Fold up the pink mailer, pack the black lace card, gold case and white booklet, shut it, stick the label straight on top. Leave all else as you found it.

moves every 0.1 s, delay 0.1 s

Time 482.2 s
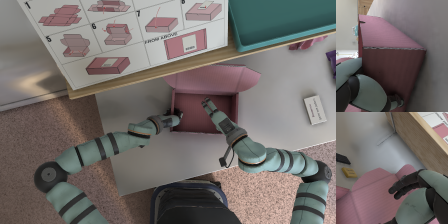C585 R533754278477586546444450566057t513505605i518574605m503574605e620762228 L503791281506581559400505503003t512468604i518454605m507453605e416732227

R497515502491486494500
R497513502492487494500
R498511502493490495500
R498507502495493497500
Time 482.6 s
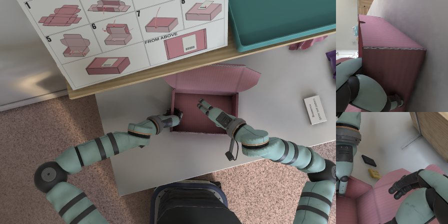C585 R532761278477593529426465557057t513505605i518574605m503574605e623757230 L503791281506581559400505503003t512468604i518454605m507453605e416732227

R499503501
R500501500499499499500
R500500500
R500499500500500500500
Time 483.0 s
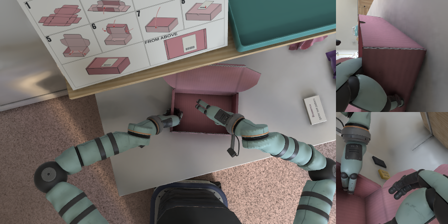C585 R531763278479595523421470554057t513505605i518574605m503574605e623755231 L503791281506581559400505504003t512468604i518454605m507453605e416732227

Ri500499500m500499500
R500498501501501501500t500504500i500495500m500495500
R501496502502504502500
R502492503504507504500i500495500m500495500
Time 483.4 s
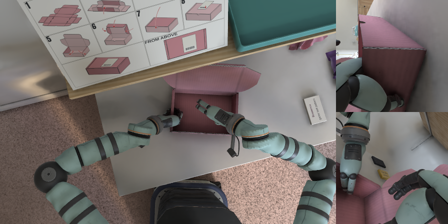C585 R532763279478595524423468555053t513506605i518572605m503572605e623755231 L503791281506581559400505504003t512468604i518454605m507453605e416732227

R503488504507510506500t500504500m500497500
R504485505508513507500t500505500i500496500
R504484506508514507500t500499500i500499500
R503484506508514507500t500503500i500498500m500498500
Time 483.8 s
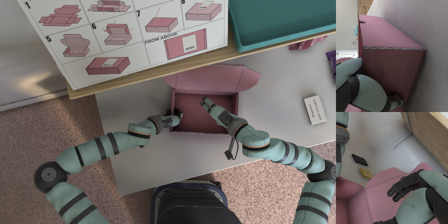C585 R533757281475589537436456563044t513511605i518567605m503568605e623758229 L503791281506581559400505504003t512468604i518454605m507453605e416732227

R503484506509515508500t500500499i500501500m500499500
R503484506509515508500t500501500
R504484506509514507500m500501500
R504482509509514506500
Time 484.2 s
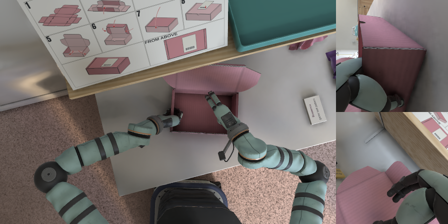C585 R534750284475580554457441568044t513511604i518567605m503567605e619764228 L503791281506581559400505504003t512468604i518454605m507453605e416732227

R505480513509515506500
R506477518509515505500
R507475522509515504500e482497510
R507474523509515504500e482493511
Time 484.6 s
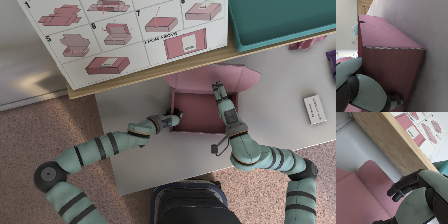C585 R537740291482570569478429567044t513511605i518568605m503568605e611768229 L503791281506581559400505503003t512468604i518454605m507453605e416732227

R506475524509515503500e481493511
R505482524507512502500e485492509
R503492523504509502500t500501500i500499500m500499500e490493507
R502502521501505501500t500507500i500493500m500493500
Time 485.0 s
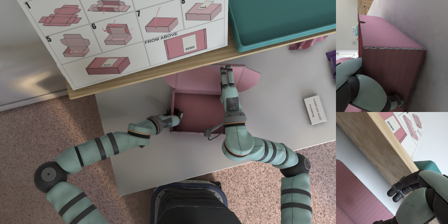C585 R540731302494561579494421561044t513511605i518568605m503568605e604765234 L503791281506581559400505504003t512468604i518454605m507453605e416732227

R500508518499502500500t500512500i500488500m500488500
R500510515t500512500i500488500m500488500
R500510511t500506499i500496499m500498499
R500508507t500500499i500499500m500499500
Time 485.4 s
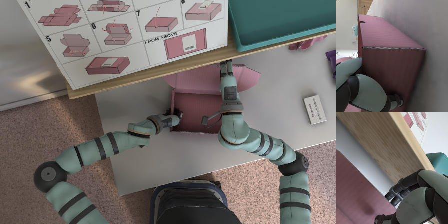C585 R540734309496562579497421562023t513521605i518557605m503557605e602763235 L503791281506581559400505504003t512468604i518454605m507453605e416732227

R500505504t500504500i500495500m500495500
R500502502t500503500i500496500m500496500
R500501501i500495500m500495500
R500500501t500504500i500495500m500495500
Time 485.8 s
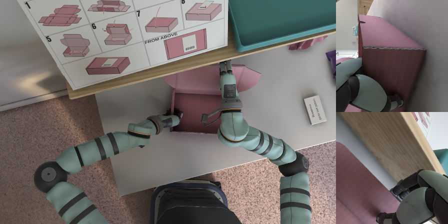C585 R540736311496562579496421562017t513524604i518553605m503554605e602764235 L503791281506581559400505504003t512468604i518454605m507453605e416732227

Rt500504500
Ri500495500m500495500
Rt500504500i500494500m500495500
Rt500504500i500494500m500495500
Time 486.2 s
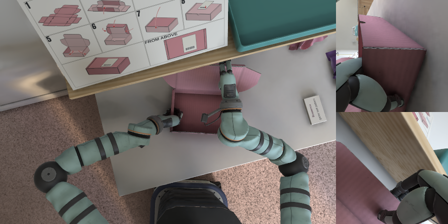C585 R540736311496562579496421562008t513528604i518548606m503549605e602764235 L503791281506581559400505504003t512468604i518454605m507453605e416732227

Rt500501500i500499500m500495500
Rt500506498i500494498m500498499
Rt502522491i499485493m501494496
Rt504535481i498477487m501491493
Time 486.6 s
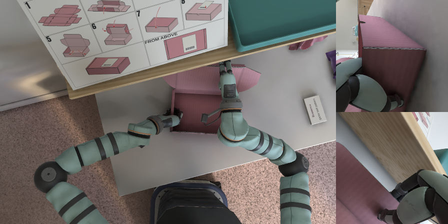C585 R540736311496562579496421562003t513529605i518545606m503544605e602764235 L503791281506581559400505504003t512468604i518454605m507453605e416732227

Rt505538477i497476486m501490494
Ri497478487
hold
hold
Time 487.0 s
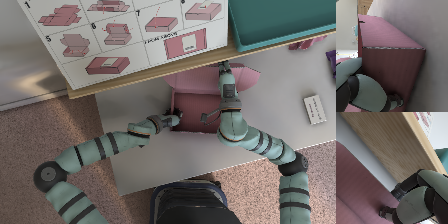C585 R540737311496562578496422562000t513532604i518542604m506542603e602764235 L503791281506581559400505504003t512468604i518454605m507453605e416732227

R501500499503500500500t505535478i498478487
R501503497507500501500
R501509497511500501500
R501517498513500500500
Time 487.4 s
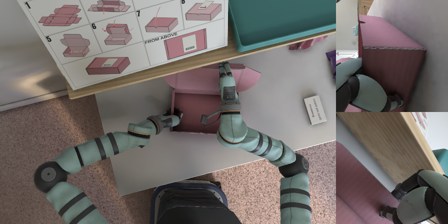C585 R540738310496557582497418557000t513532603i518542604m506542603e603765234 L503791281506581559400505504003t512468604i518454605m507453605e416732227

R500526502513500500500m499490494e510513488
R500533507512499501500e507512489
R501531510508499500500e503510492
R501525509504500500500t504526487i498482491m502492496e500507495
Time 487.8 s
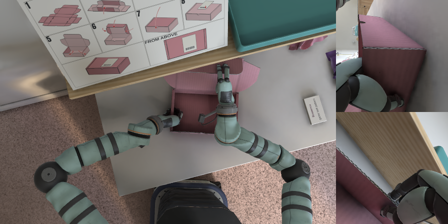C585 R540748312495540591498408540000t513533603i518542605m501543603e606771229 L503791281506581559400505503003t512468604i518454605m507453605e416732227

Rt502510496i499494497m502496498e500504498
R501502499t501500500i500501500m501500500
R500493495498500500500t500500499i500502500m501501500
R500487492497500500500t500499500i500502500m501502500
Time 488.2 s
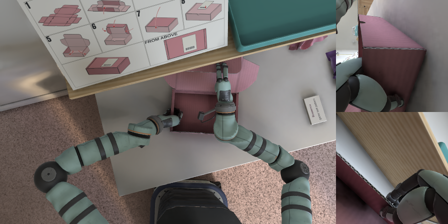C585 R540751313495538592498407538000t513532604i517544605m502544604e607772228 L503791281506581559400505504003t512468604i518454605m507453605e416732227

R500483488496500500500t500498499i500502499m500502499
R500480485496500500500t500494500i500506499m500505499
R500477482495500500500t500489501i500513500m500513500
R500476478494500500500t500484501i500521499m501518500e497497503
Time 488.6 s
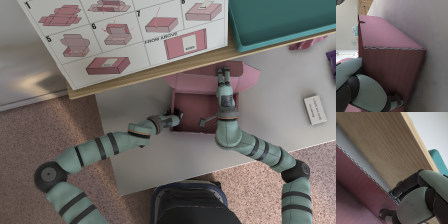C585 R540744307495543590498410543008t513529603i518549605m502549604e607772228 L503791281506581559400505504003t512468604i518454605m507453605e416732227

R499475473494500499500t500481501i500521500m502522501e495497503
R499476469493499499500t500497500i500501500m501503501e492500502
R497486470491496498500t500497500i500499501m500501501e492503500
R495498472489493497500t500495500i500502500m500502500e495505498
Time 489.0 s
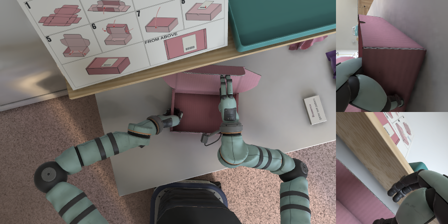C585 R540734294494552585495415552039t513514604i518566605m503566605e605771229 L503791281506581559400505504003t512468604i518454605m507453605e416732227

R494509475489490496500t500488500i500510500m500510500
R492517477489488496500t500490500
R492521481488488496500i500506500
R493520485488487495500
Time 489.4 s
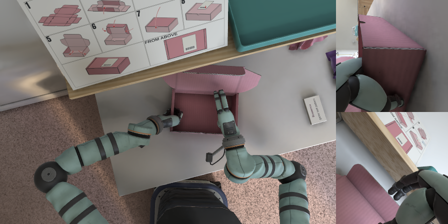C585 R537739282485566573481425564055t513506604i518573605m503573605e604774227 L503791281506581559400505504003t512468604i518454605m507453605e416732227

R494518491489486494500
R496517496490486493500e519490501
R497516500491486493500e520487503
R497515502491486494500e518487503
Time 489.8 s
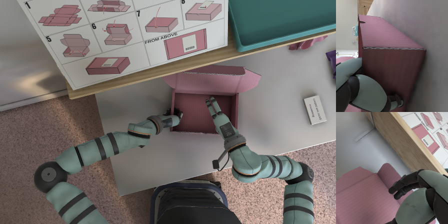C585 R534748278479579558460439568057t513504604i518574605m503574605e610773226 L503791281506581559400505503003t512468604i518454605m507453605e416732227

R497515502491486494500
R497515502491486494500
R497515502490486494500
R498515502490486493500
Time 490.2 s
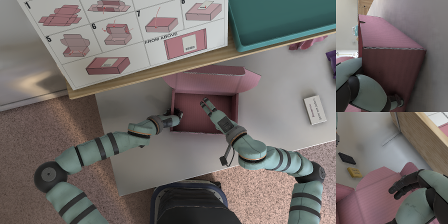C585 R532756278476588542440453565057t513504604i518574605m503574605e617767227 L503791281506581559400505504003t512468604i518454605m507453605e416732227

R498514502491486493500
R497513502492488495500
R498509502494491496500
R499506501496494497500
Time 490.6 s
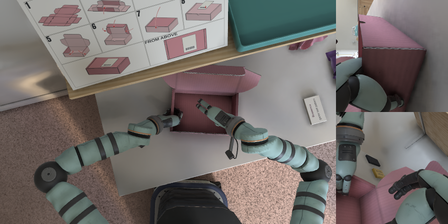C585 R531762278478594526425467557057t513504604i518574605m503574605e619762229 L503791281506581559400505504003t512468604i518454605m507453605e416732227

hold
R499500500
hold
hold
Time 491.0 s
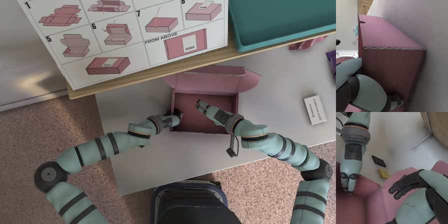C585 R531763278479595523422470555057t513504604i518574605m503574605e619761230 L503791281506581559400505504003t512468604i518454605m507453605e416732227

hold
Le500514498
Le498526494
Le499533492
Le500536490
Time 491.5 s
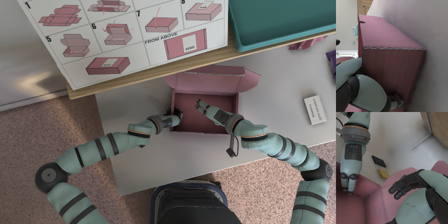C585 R531763278479595523422470555057t513504604i518574605m503574605e619761230 L503791281506581559400504504003t512468604i518454605m507453605e415736225

Le502537489
Le504538489
Le504528492
hold
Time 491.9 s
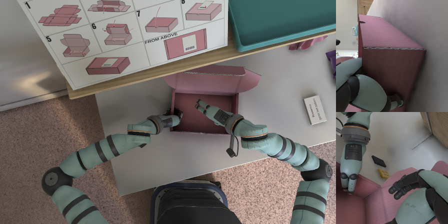C585 R531763278479595523422470555057t513504604i518574605m503574605e619761230 L503791281506581559400505504003t512468604i518454605m507453605e415750221

hold
hold
R499502502499497499500 L499508500t505472486i499518491m498510495
R497505504498494498500 L499507500t501491497i500506498m499503499
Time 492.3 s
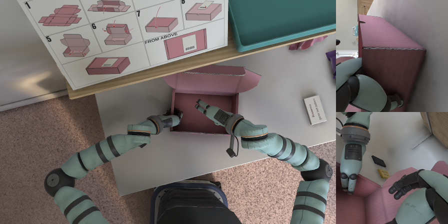C585 R531763278479595523422470555057t513504604i518574605m503574605e619760230 L503791281506581559400505503002t512468604i518454605m507453605e416752220

R494509506496491496500 L499504500t500501500i500499500m500499500
R492512507494488494500 L499501500t500501500i501499500m501499500
R492513508493486493500 L499495499t500502500i500498500m501498500
R492513508493486494500 L499487498t500502500i500498500m501498500
